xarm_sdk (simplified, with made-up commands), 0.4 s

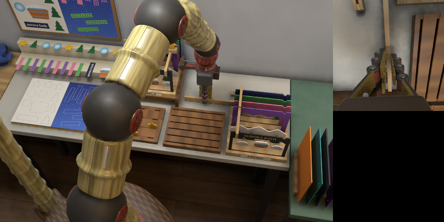R 628 203 28, 1 0 -100, -83 -56 -1, 7. Base. Camera -62 -368 1172, 39 45 -81, 70 -71 -6
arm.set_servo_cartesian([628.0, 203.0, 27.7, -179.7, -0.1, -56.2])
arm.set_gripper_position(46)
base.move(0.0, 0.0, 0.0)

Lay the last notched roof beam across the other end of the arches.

arm.set_servo_cartesian([628.9, 192.7, 104.5, -179.5, -0.2, -53.4])
arm.set_gripper_position(2)
base.move(0.2, 0.1, 0.0)
